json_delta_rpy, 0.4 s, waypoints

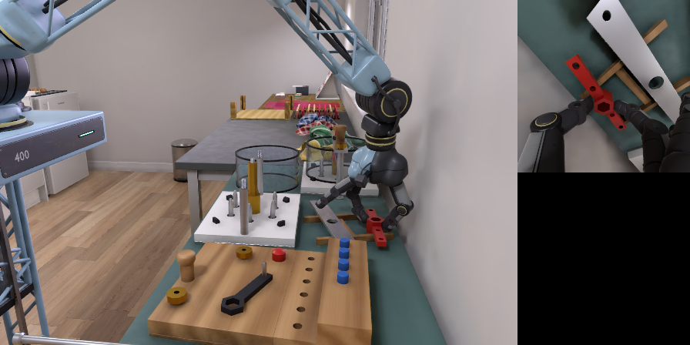R 832 189 41, 4 18 -98, -87 49 6, 33, tips 0 -30 176, 30 125 157, 0 26 178, -30 125 157. Camera 731 -689 406, -18 94 -29, 98 18 -1

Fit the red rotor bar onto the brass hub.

{"arm": {"position": {"x": -1.3, "y": 0.7, "z": -2.5}, "rotation": {"roll": 0.2, "pitch": 0.4, "yaw": 0.1}, "grip": 0.09, "thumb": {"thumb_x": 0.0, "thumb_y": 14.3, "thumb_z": -4.7}, "index": {"index_x": 0.0, "index_y": -7.0, "index_z": 6.0}, "middle": {"middle_x": 0.0, "middle_y": -22.3, "middle_z": -8.4}, "ring": {"ring_x": 0.0, "ring_y": -7.0, "ring_z": 6.0}}}
